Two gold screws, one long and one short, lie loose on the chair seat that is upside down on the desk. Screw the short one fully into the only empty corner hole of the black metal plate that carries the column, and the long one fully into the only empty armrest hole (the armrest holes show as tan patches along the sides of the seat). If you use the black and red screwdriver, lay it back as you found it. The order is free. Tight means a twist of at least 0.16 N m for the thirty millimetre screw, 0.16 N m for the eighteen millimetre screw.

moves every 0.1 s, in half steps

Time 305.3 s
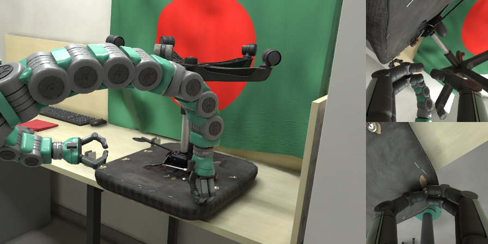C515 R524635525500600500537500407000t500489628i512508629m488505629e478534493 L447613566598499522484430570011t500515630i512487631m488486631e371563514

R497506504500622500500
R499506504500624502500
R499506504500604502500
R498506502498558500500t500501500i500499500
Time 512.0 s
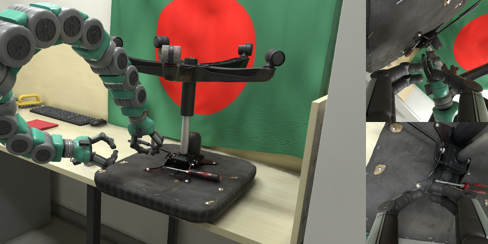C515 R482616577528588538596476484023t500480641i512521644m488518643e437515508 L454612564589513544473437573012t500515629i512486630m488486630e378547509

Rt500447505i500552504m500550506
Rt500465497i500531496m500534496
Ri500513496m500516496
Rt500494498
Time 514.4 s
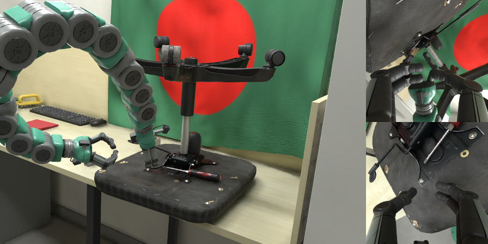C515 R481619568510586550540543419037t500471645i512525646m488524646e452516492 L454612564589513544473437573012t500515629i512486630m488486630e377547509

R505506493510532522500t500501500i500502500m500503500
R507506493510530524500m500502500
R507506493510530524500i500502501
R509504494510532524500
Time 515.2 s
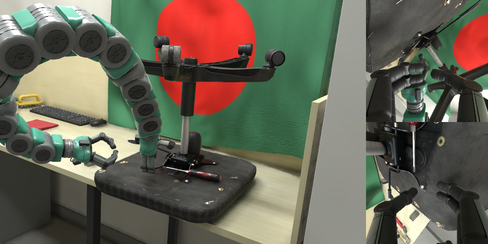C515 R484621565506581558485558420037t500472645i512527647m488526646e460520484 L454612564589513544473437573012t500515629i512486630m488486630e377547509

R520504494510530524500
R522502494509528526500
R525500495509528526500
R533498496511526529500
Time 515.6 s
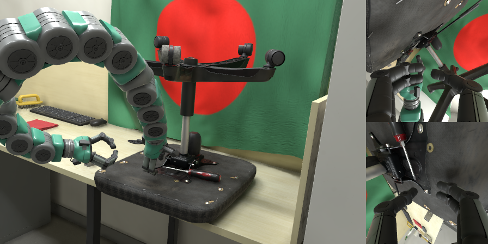C515 R489621564503578562455557431037t500472645i512527647m488526646e464523481 L454612564589513544473437573012t500515629i512486630m488486630e378547509

R544496496511524529500
R558490497511522529500
R579484501508510530500
R591482503505498525500
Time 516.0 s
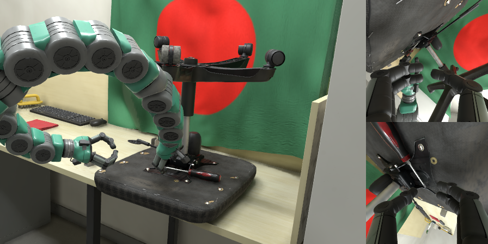C515 R500619564496574568435549442038t500472645i512527647m488526646e473528478 L454612563589513544473437573012t500515629i512486630m488486630e378547509

R564486504503494515500
hold
R500496502
hold
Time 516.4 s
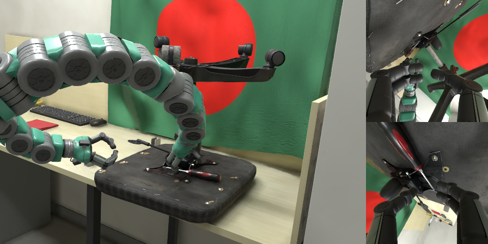C515 R508617564489572568433546441038t500472645i512527647m488526646e479531480 L454612564589513544473437573012t500515629i512486630m488486630e378547509

hold
R504500499
R511500496
R522500494496500497500
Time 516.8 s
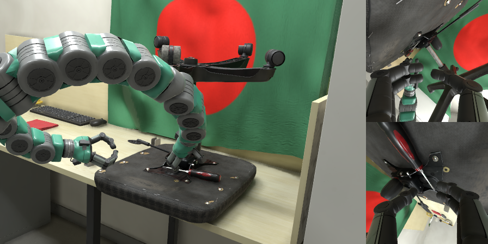C515 R509617564489572568433546441038t500472645i512527647m488526646e479531480 L454612564589513544473437573012t500515629i512486630m488486630e378547509

R530500494495498495500
R538498493495498493500
R547498491493496493500
R553496490491496492500e521500516
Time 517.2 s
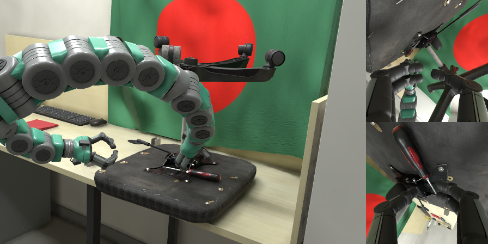C515 R517617562491575565436546438038t500472645i512527647m488526646e481532482 L454612564589513544473437573012t500515629i512486630m488486630e378547509

R555498490489496492500
R555498490490494490500
R552498494490492490500
R546502495487490491500
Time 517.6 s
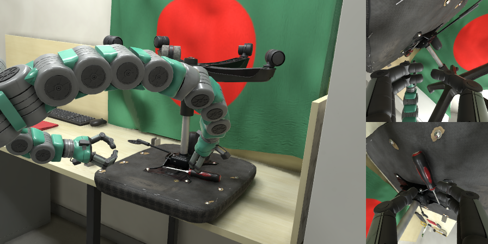C515 R528617561493581559442545432038t500472645i512527647m488526646e486534485 L454612564589513544473437573012t500515629i512486630m488486630e377547509

R543500498487490491500 L500500500
R535504501487490491500e523522519
R528506503487490493500e523524517
R520506504487488493500e521528516
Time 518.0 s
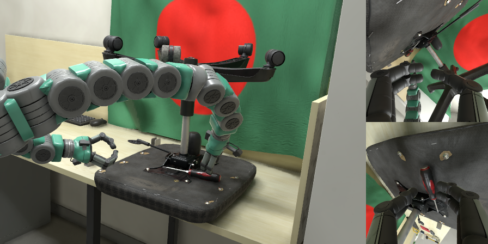C515 R536617560494586550450541424038t500472645i512527647m488526646e491539489 L454612564589513544473437573012t500515629i512486630m488486630e377547509

R512508511489488496500e517534518 L500500500
R506510509491488496500e515536515
R502508509491490496500e512534512
R494508509492490498500e510534510
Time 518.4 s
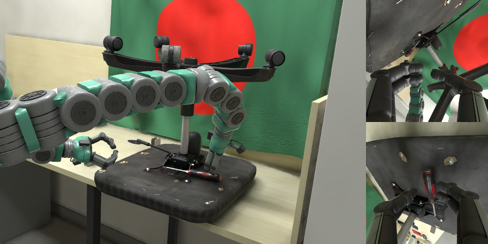C515 R537619562493590543458536417038t500472645i512527647m488526646e494546493 L454612563589513544473437573012t500515629i512486630m488486630e378547509

R492510509494490499500e509534508
R490506508494490499500e507528505
R489506506496492499500e505526505
R489504506498494500500e504524503
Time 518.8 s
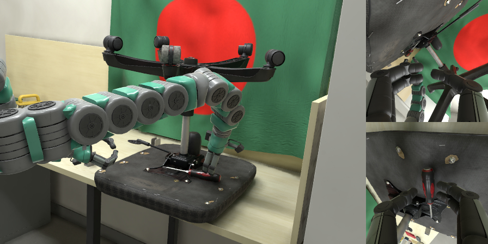C515 R535620564491592538464533413038t500472645i512527647m488526646e495552494 L454612564589513544473437573012t500515629i512486630m488486630e377547509

R489504504498496502500e504520503
R491500502498496502500e502516502
R495498503e502510502
R498500502500498500500e502506500
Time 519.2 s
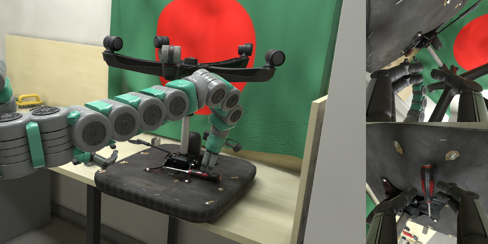C515 R533621564489593536466531411038t500472645i512527647m488526646e495555495 L454612564589513544473437573012t500515629i512486630m488486630e377547509

Re500504500
R500502500
hold
hold
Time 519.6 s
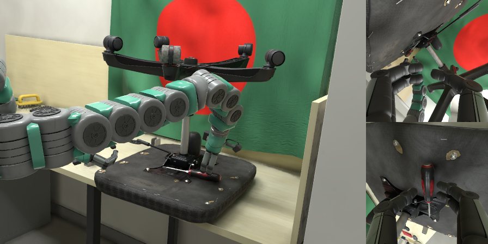C515 R533621564489593536467531411038t500472645i512527647m488526646e495555495 L454612564589513544473437573012t500515629i512486630m488486630e377547509

R497518506
R496534509
R496536511
R498526510
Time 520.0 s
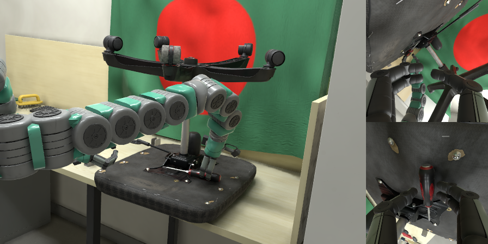C515 R533626566489593536466531411038t500472645i512527647m488526646e495558496 L454612564589513544473437573012t500515629i512486630m488486630e377547509

R497518507t500503500i500497500m500498500
R497512504t500502500i500498500m500499500
R500508502t500504499i500496499m500497499
R500506502t500513496i500490497m500490498
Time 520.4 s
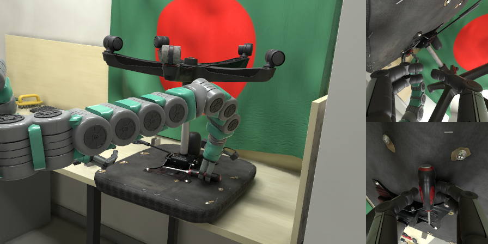C515 R532629567489593536466531411033t500475645i512525646m488525646e495560497 L454612564589513544473437573012t500515629i512486630m488486630e377547509

R500504502t500504500i500495500m500496500
Rt500499501i500501501m500502501
Rt500510497i500492498m500493498
Rt500523490i500483494m500484494
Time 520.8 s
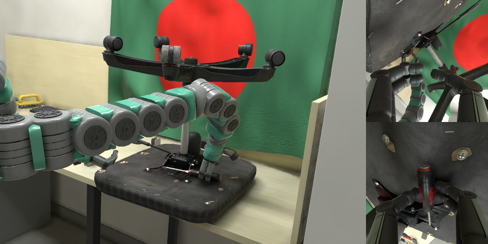C515 R532629567489593536466531411029t500477645i512523646m488523646e495560497 L454612564589513544473437573012t500515629i512486630m488486630e377547509

Rt500529486i500477491m500478492
hold
Rt500528487i500476491m500478492
hold
Ri500477491
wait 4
Re495484507
